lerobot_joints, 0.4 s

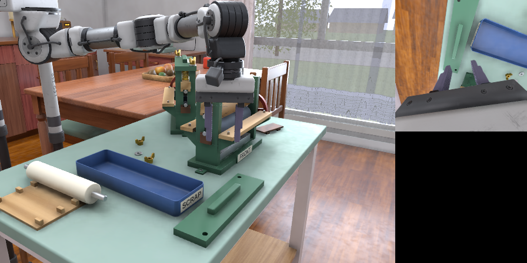R joints -6 97 88 57 -95 -95 28, 853 -254 998, 1 -1 -100, -98 -19 -1, 46. Torso joints 657. Base. Camera 965 -887 1229, -24 91 -33, 97 26 1
{"j1.pos": -6.4, "j2.pos": 97.2, "j3.pos": 88.0, "j4.pos": 57.1, "j5.pos": -94.9, "j6.pos": -94.7, "j7.pos": 28.1, "grip.pos": 42, "t1.pos": 657.2, "forward.pos": 0.0, "left.pos": 0.0, "turn_left.pos": 0.0}

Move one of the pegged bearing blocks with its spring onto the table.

{"j1.pos": -15.8, "j2.pos": 103.6, "j3.pos": 82.8, "j4.pos": 66.4, "j5.pos": -99.7, "j6.pos": -101.7, "j7.pos": -0.5, "grip.pos": 42, "t1.pos": 659.8, "forward.pos": 0.0, "left.pos": 0.0, "turn_left.pos": 0.0}
